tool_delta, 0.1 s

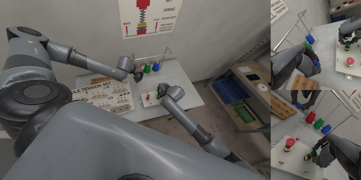R 192 636 312, 1 100 -2, -10 2 100, 7, tips 14 31 123, 25 63 124, 6 45 64, -14 42 56. L 23 569 388, 2 98 -19, -60 -14 -79, 17, tips 17 -28 124, 25 -62 125, 6 -62 125, -14 -43 56. Base. Head 22 62. Camera 741, 0 88 47, 100 0 0

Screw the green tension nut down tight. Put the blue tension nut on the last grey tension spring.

R500499499500500523493t516530487i498470485m500500500r500500500 L500501500500500500485t501491498i500504499m500505498r500500500 B500500499
